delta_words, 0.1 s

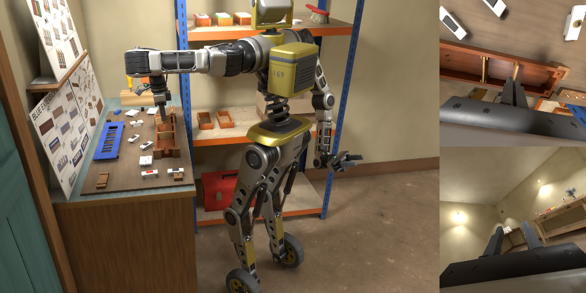R 569 724 1231, 45 -49 -74, -76 22 -61, 40. L -246 579 1360, 7 100 1, -15 0 99, 3. Base. Camera 1504, 0 47 88, 100 1 0

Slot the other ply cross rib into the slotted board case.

R right 0 L right 7 away 1 ccw 1 tipright 1 close 3
